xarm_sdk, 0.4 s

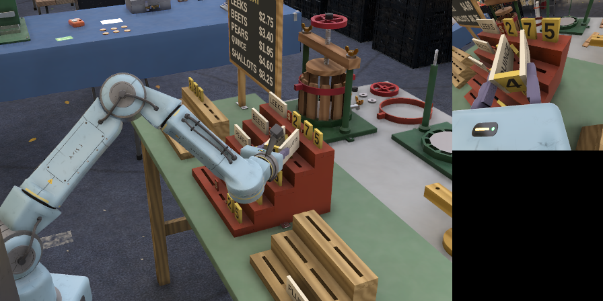R 437 -561 210, 92 -38 -9, -39 -92 0, 48. Base. Camera -798 -641 893, 86 16 -48, 17 -99 -3
arm.set_servo_cartesian([436.6, -560.8, 209.6, 177.7, -85.0, -20.3])
arm.set_gripper_position(566)
base.move(0.0, 0.0, 0.0)

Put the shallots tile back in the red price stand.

arm.set_servo_cartesian([435.8, -563.4, 209.5, 178.4, -85.0, -19.1])
arm.set_gripper_position(98)
base.move(0.1, 0.0, 0.0)
